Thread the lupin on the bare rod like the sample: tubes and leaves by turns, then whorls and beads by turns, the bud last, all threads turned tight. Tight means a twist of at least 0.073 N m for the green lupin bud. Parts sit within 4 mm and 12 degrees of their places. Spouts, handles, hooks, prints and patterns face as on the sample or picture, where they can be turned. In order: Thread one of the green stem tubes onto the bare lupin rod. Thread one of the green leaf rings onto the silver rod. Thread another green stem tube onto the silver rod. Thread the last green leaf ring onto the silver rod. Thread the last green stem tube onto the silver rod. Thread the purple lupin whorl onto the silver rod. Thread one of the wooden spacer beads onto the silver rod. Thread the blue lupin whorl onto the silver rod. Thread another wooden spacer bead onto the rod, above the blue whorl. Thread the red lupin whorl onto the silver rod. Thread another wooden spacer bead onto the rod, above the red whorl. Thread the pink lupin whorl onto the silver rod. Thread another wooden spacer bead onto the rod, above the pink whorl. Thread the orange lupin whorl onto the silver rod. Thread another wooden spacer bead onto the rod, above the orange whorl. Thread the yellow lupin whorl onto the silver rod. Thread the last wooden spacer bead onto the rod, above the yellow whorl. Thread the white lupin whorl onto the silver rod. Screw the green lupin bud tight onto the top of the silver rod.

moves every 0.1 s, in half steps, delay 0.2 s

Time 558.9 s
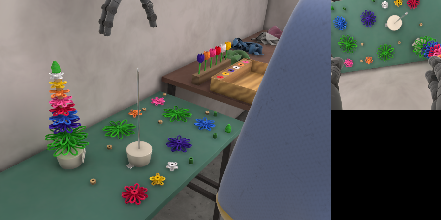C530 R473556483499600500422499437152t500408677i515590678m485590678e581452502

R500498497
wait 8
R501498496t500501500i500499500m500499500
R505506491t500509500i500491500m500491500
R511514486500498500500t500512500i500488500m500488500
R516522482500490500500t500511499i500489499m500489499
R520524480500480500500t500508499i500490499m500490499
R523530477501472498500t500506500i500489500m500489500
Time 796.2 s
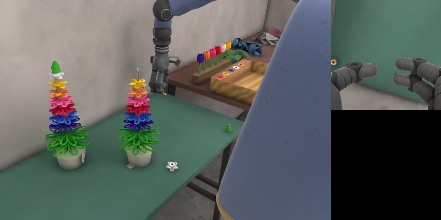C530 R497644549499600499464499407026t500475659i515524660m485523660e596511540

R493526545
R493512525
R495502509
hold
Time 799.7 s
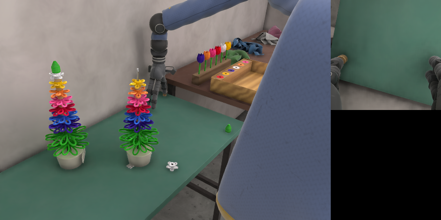C530 R494661566499600497464497407152t500408677i515591678m485590678e591527543

hold
hold
hold
R502498497
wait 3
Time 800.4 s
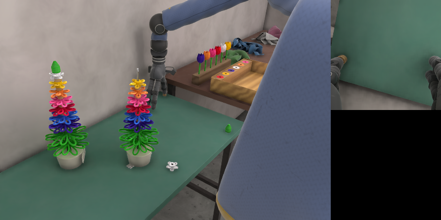C530 R495661566499600497464497407152t500408677i515591678m485590678e591527543

R500500497
hold
hold
R501500498497500500500
Rt500501500
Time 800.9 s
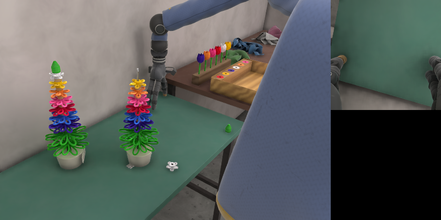C530 R495661566499600498464497407152t500408676i515591678m485590678e591527543

hold
hold
R498498496
R498498493t500502501
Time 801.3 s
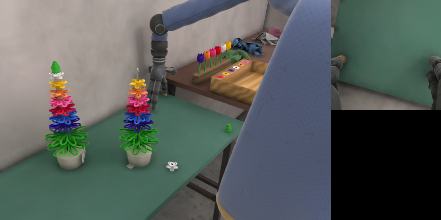C530 R495661566499600497464497407152t500407676i515591678m485590678e591527543

R497498488
R495498484
R491498478t500503501
R490500474e487504497
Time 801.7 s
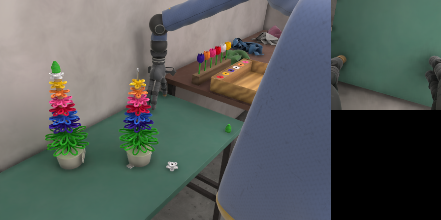C530 R494661564499600497464497407152t500407676i515591678m485590678e590527543

R489500469
R488498466t500502502
R487498465
R488498463t500503502
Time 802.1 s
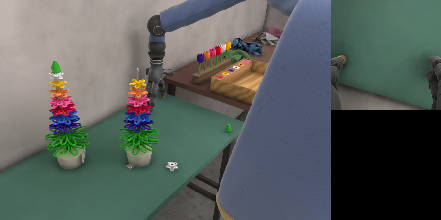C530 R492661559499600497464497407152t500408676i515591678m485590678e589527542

R487498465
R488500470
R491500475t500503501
R495500484
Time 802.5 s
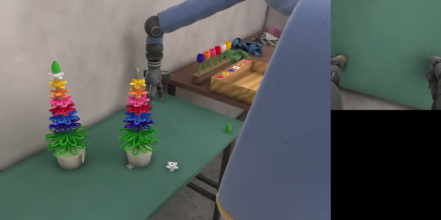C530 R489661552499600497464497407152t500408677i515591678m485590678e587527542

R497498490
R499496494t500503500
R500490497500500500500
R500482497
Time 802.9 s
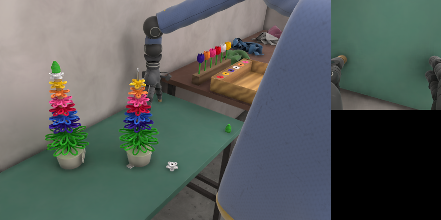C530 R488661549499600497464497407152t500409677i515591678m485590678e586527542

R500472497501500498500t500499500
R500466497503500500500t500497499e494478495
R498470499503500500500e494480495
R500478497503500500500e492492497
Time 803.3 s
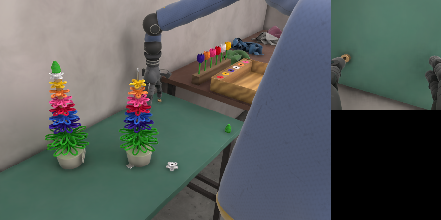C530 R488657549500600498464498407152t500410677i515591678m485590678e587525541

R500488497t500499500e496502499
hold
hold
hold
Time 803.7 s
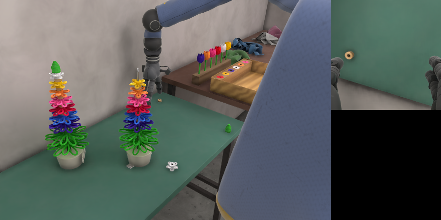C530 R488654549500600500464500407152t500408676i515591678m485590678e587521541

R504496508t500509500i500491500m500491500
R509496522t500512500i500488500m500488500
R514498544t500511500i500489500m500489500
R519500560t500509500i500489500m500489500
R522500570t500507500i500489500m500489500
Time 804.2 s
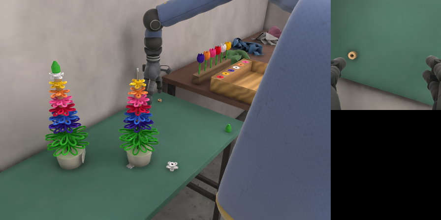C530 R489654552500600500464500407143t500416677i515582679m485582679e588521541

R522498567t500506500i500489500m500489500
R518498549t500506500i500489500m500489500
R511498529t500507500i500489500m500489500e493504500
R504498511t500508500i500489500m500489500
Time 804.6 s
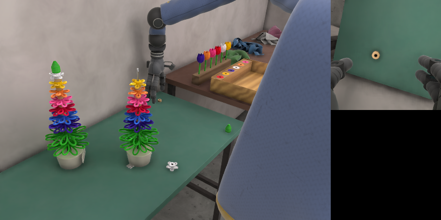C530 R493654567500600499464499407120t500426677i515569678m485568678e590523542

Rt500508500i500489500m500489500
Rt500508500i500489500m500489500
Rt500509500i500488496m500488496
R500496497t500509499i500488490m500488490
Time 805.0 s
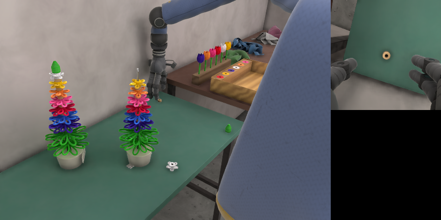C530 R495655571500600500464500407098t500435677i515555678m485555678e590522542

Rt500509499i500488484m500487483
Rt500509499i500489486m500489486
Rt500512492i500489492m500490492
Rt500512488i500489497m500490498
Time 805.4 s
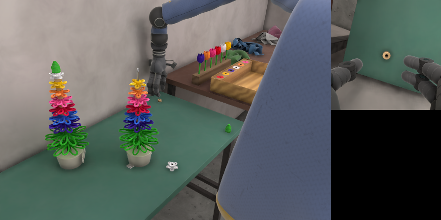C530 R495654571500600500464500407070t500446676i515539668m485538668e590522542

Rt500513484i500494499m500494499
Rt500511489i500494499m500495499
Rt500509495i500495500m500495500
Rt500506499i500496500m500496500
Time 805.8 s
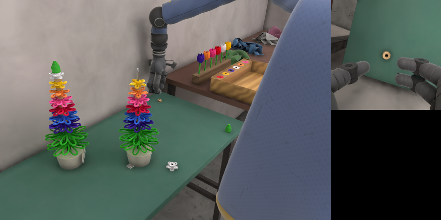C530 R495654571500600500464500407042t500462664i515527660m485527660e590522542

Rt500505500
Rt500505500
Rt500503499
Rt500504498i500498499m500498499
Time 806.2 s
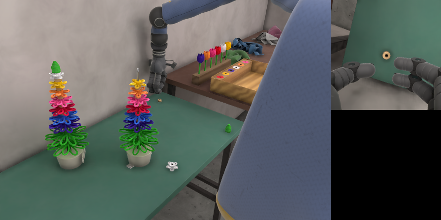C530 R495654571500600500464500407028t500471659i515522660m485522660e590522542

Rt500501500i500499500m500499500
Rt500502499i500498499m500498499
Rt500501501i500501500m500501500
hold
Rm500501501
hold
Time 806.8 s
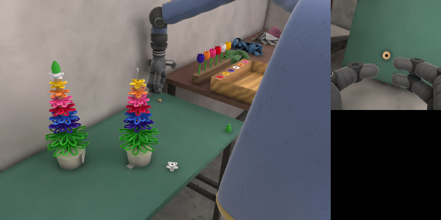C530 R495654571500600500464500407022t500476658i515521660m485521659e590522542

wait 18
R500508497
R500522497
R500534497
R500538497
R502536497
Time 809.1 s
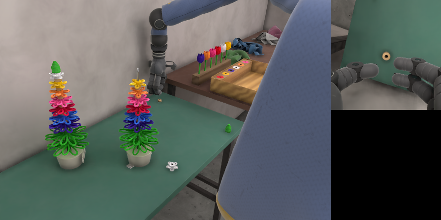C530 R495657571500600500464500407023t500476659i515522660m485522660e590524542

R502528497
R501520498
R500512497
R500504497
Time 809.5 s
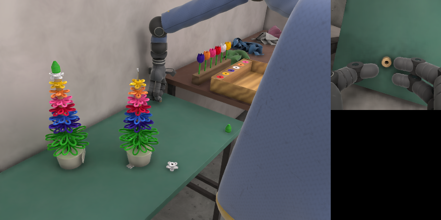C530 R495665571500600500464500407023t500476659i515522660m485522660e589529543

hold
hold
Rt500505500i500496500m500496500
Rm500495500
Rt500505500i500495500m500495500
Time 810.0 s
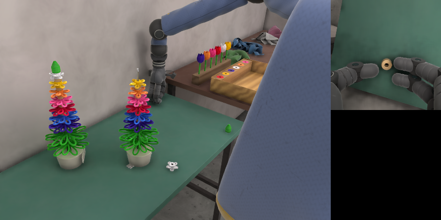C530 R495667571500600500464500407023t500476659i515522660m485522660e588531543

Rt500503500i500495500m500495500
Rt500503500i500495500m500495500
Rt500503500i500495500m500495500
Rt500499500i500501500m500495500
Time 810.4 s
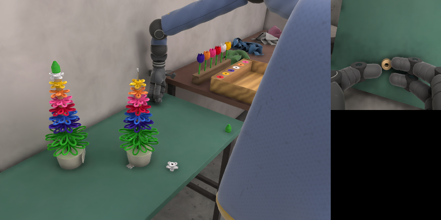C530 R495667571500600500464500407012t500482659i515517660m485516660e588531543

R500498497i500501500m500495500
Rm500495500
Rt500503499i500497499m500500499
Rt500504499i500496499m500500499
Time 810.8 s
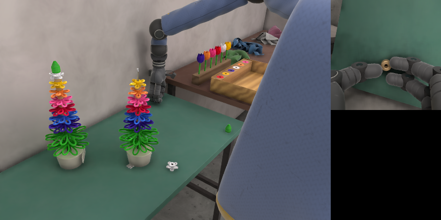C530 R495667571500600500464500407008t500482659i515516660m485510660e588531543

Rt500506500i500495500m500498500
Rt500501499i500499499m500498500
Rt500502498i500497498m500498499
hold
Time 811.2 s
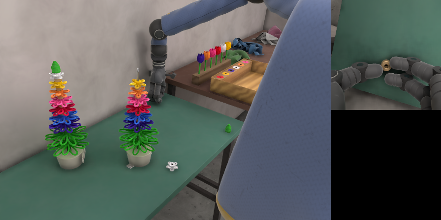C530 R495667571500600500464500407006t500484659i515515661m485509660e588531543

Rt500504498i500495498m500498499
hold
hold
Rt500502499i500498499
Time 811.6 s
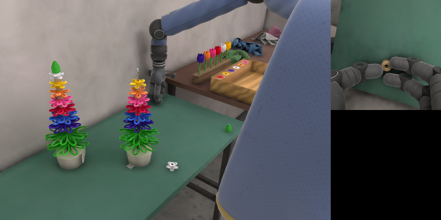C530 R495667571500600500464500407005t500484659i515516661m485507659e588531543

Rt500499500i500499500m500501500
Rt500498500i500501500m500503500
Rt500497500i500503500m500504500
Rt500495500i500505500m500505501
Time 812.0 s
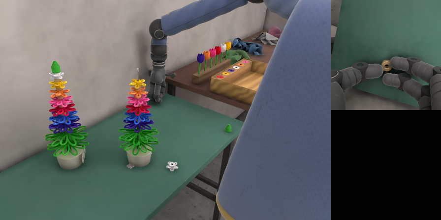C530 R495667571500600500464500407004t500484659i515516661m485506659e588531543

Rt500493500i500507500m500513501
Rt500496500i500504499m500512501
Rt500498500
Rm500505501
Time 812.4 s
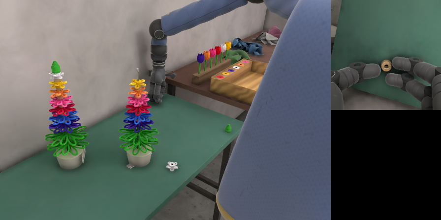C530 R495667571500600500464500407015t500478659i515520661m485512659e588531543

Rm500502500
hold
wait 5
R497496498t500506500i500495500m500495500
R496496499
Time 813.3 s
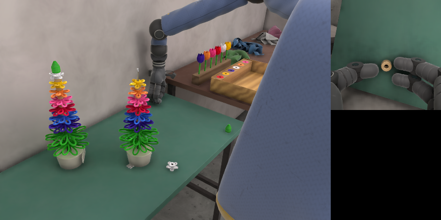C530 R495667571500600500464500407023t500476659i515522660m485522660e588531543

Ri500495500
Rt500503500i500495500m500495500
Rt500503500i500495500m500495500
Rt500503500i500495500m500495500
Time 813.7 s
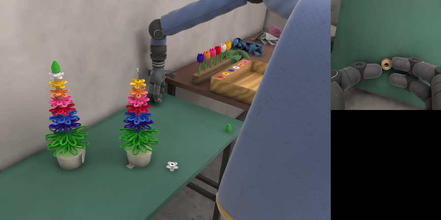C530 R494667571500600500464500407012t500482659i515517660m485517660e588531543

Rt500499499i500500499m500495500
Ri500500499m500495500
Rm500495500
Rt500502500i500498500m500500499
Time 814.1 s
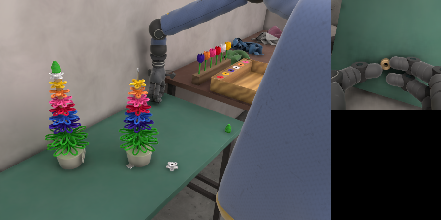C530 R494667571500600500464500407008t500482659i515515660m485511660e588531543

Rt500504499i500497499m500500499
Rt500501500i500500501m500500501
Rt500502499i500498499m500498500
Rt500503498
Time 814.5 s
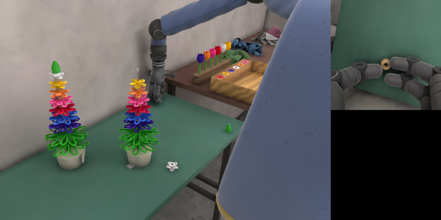C530 R494667571500600500464500407006t500483659i515515660m485509659e588531543

Ri500497498m500497499
Ri500496498
Rt500503499
hold
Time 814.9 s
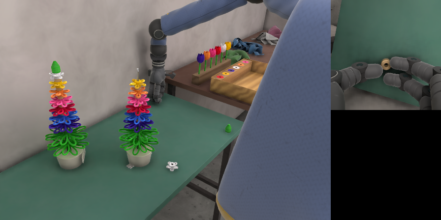C530 R494667571500600500464500407005t500483658i515516660m485506659e588531543

R500496497
R500486497
R498470496e492486497
R498446486
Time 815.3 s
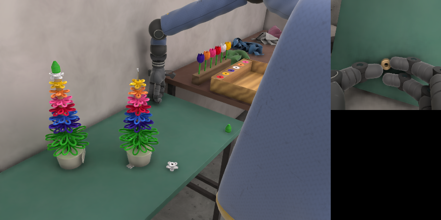C530 R494667571500600500464500407005t500483659i515516660m485505659e588531543

R498428470
R497418452
R493412437e506450492
R492414428
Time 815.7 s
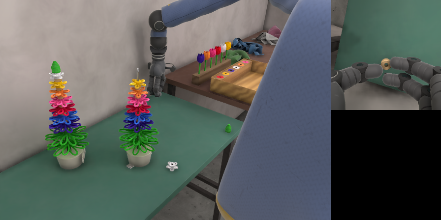C530 R494655566499600500464500407005t500483659i515516660m485505659e590524542

R489418426
R487422425
R487422422
R485424421e488460486
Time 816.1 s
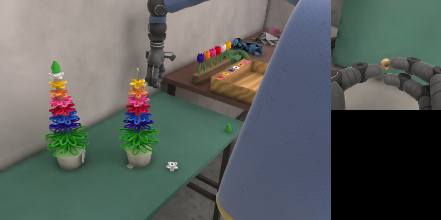C530 R492637551499600501464500407004t500483659i515516660m485505659e594513541

R482424418e483456482
R482426415e481460483
R483428414e482464484
R483428417e478444473
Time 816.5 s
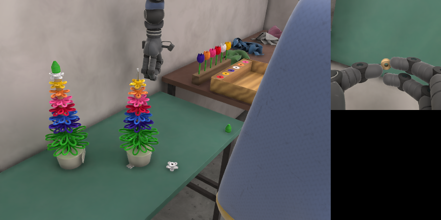C530 R489621534499600501464500407004t500483659i515516660m485505659e593502537

R483430417e475430463
R485428415498500499500e477440467
R486430413e481458475
R486434413e480466477
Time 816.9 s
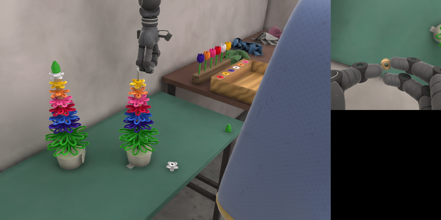C530 R486606516499600501464501407004t500483659i515516660m485505659e590489531

R486434413e478446463
R486434411e477432452
R487436409e479442456
R486440406
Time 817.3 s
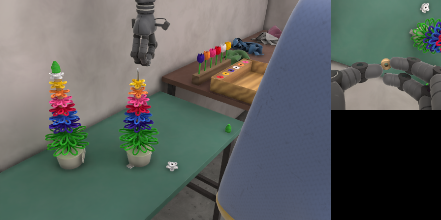C530 R484592497500600501464500407004t500483659i515516660m485505659e586478524

R486446406
R486452403
R487458402e469474468
R489468406
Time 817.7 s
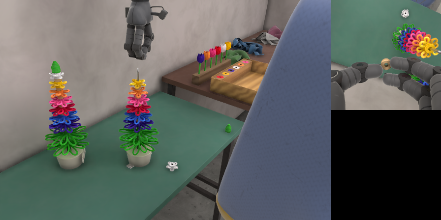C530 R481579477500600501464500407004t500483659i515516660m485505659e581467515

R489478416
R494488440
R496496462
R499498482
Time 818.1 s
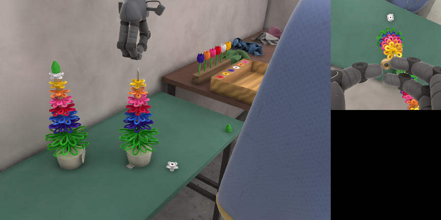C530 R479573458500600501464500407004t500483659i515516660m485505659e574461508

hold
R500498497
hold
hold
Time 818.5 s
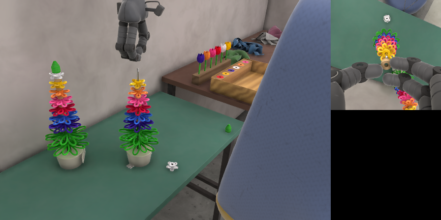C530 R479573455500600500464500407004t500483659i515516660m485505659e572461507

hold
R498508496
R499518494
R501522496
R500520497
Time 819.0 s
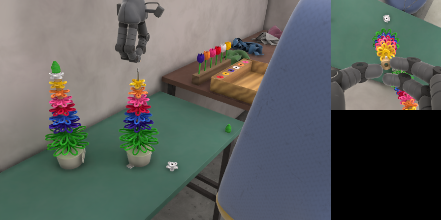C530 R479575455500600500464500407004t500483659i515516660m485505659e572462507

R500516497e494506501
R500510497e497504500
R501508496
R500508497
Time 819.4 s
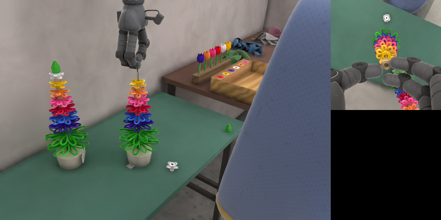C530 R479579455500600500464500407004t500483659i515516660m485505659e570464508

R500504497
hold
hold
R500498497
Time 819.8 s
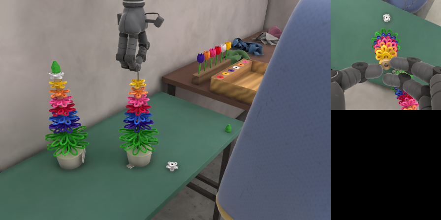C530 R479581455500600500464500407004t500483659i515516660m485505659e569465509

R500500497
R498506499
R498514499
R501526498
R501532498
